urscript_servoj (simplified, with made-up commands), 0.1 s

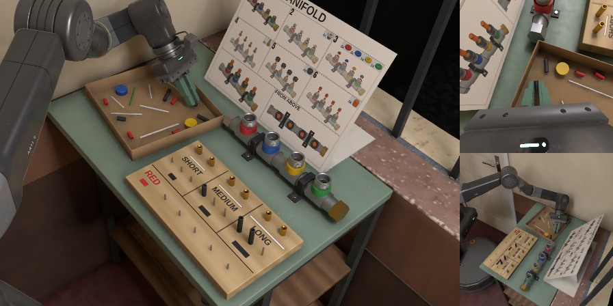R joints -18 83 29 -29 83 118, 779 57 27, -5 -53 -85, -100 5 3, 9. Torso joints 471. Base. Camera -67 -443 855, 63 29 -72, 47 -88 7
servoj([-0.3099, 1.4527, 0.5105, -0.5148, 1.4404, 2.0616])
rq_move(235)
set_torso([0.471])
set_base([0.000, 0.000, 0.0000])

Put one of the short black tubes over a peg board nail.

servoj([-0.3017, 1.4333, 0.5139, -0.4845, 1.4605, 1.9157])
rq_move(255)
set_base([0.000, 0.000, -0.0002])
